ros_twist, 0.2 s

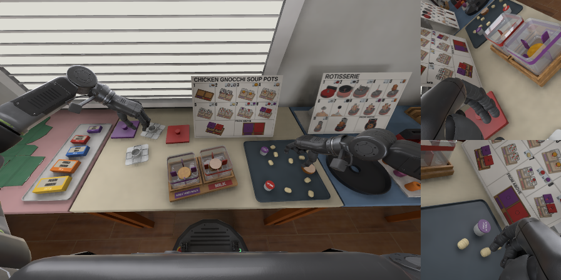R 369 -342 102, 0 0 -100, 80 60 0, 39, tips 15 9 124, 15 83 125, 7 44 74, -10 41 66, -22 39 59. L 485 290 162, 0 0 -100, 0 100 0, 26, tips 15 -26 124, 24 -67 125, 7 -67 125, -10 -40 66, -21 -39 60. Base. Head -1 50. Camera 84 -1 586, 62 -1 -79, -1 -100 0

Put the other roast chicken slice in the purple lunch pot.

right_twist: {linear: {x: -0.005, y: -0.212, z: -0.081}, angular: {x: 0.01, y: 0.00, z: -0.20}}
right_gripper: {position: 0.039}
right_thumb: {thumb_x: 0.000, thumb_y: 0.000, thumb_z: 0.000}
right_index: {index_x: 0.000, index_y: 0.000, index_z: 0.000}
right_middle: {middle_x: 0.000, middle_y: 0.000, middle_z: 0.000}
right_ring: {ring_x: 0.000, ring_y: 0.000, ring_z: 0.000}
right_little: {little_x: 0.000, little_y: 0.000, little_z: 0.000}
left_twist: {linear: {x: 0.000, y: 0.000, z: 0.000}, angular: {x: 0.00, y: 0.00, z: 0.00}}
left_gripper: {position: 0.026}
left_thumb: {thumb_x: 0.000, thumb_y: 0.000, thumb_z: 0.000}
left_index: {index_x: 0.000, index_y: 0.000, index_z: 0.000}
left_middle: {middle_x: 0.000, middle_y: 0.000, middle_z: 0.000}
left_ring: {ring_x: 0.000, ring_y: 0.000, ring_z: 0.000}
left_little: {little_x: 0.000, little_y: 0.000, little_z: 0.000}
cmd_vel: {linear: {x: 0.000, y: 0.000}, angular: {z: 0.00}}
head: {pan: 0.00, tilt: 0.00}
